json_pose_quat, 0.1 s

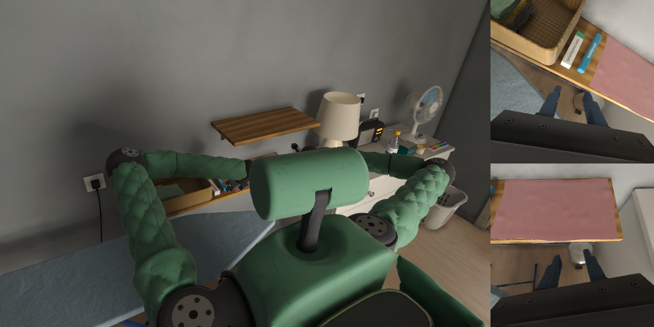R 777 -559 93, 61 0 -79, 17 -98 13, 42. L 785 -235 100, 61 1 -79, 21 -97 15, 43. Base. Camera -256 344 975, 72 -45 -53, -50 -86 4
{"right": {"position": [0.777, -0.559, 0.093], "rotation": [0.035, 0.942, 0.101, 0.318], "gripper": 0.042}, "left": {"position": [0.785, -0.235, 0.100], "rotation": [0.039, 0.939, 0.125, 0.318], "gripper": 0.043}, "base": [0.000, 0.000, 0.000]}

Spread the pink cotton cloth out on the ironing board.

{"right": {"position": [0.793, -0.595, 0.081], "rotation": [0.022, 0.943, 0.068, 0.324]}, "left": {"position": [0.799, -0.270, 0.086], "rotation": [0.029, 0.943, 0.084, 0.322]}}
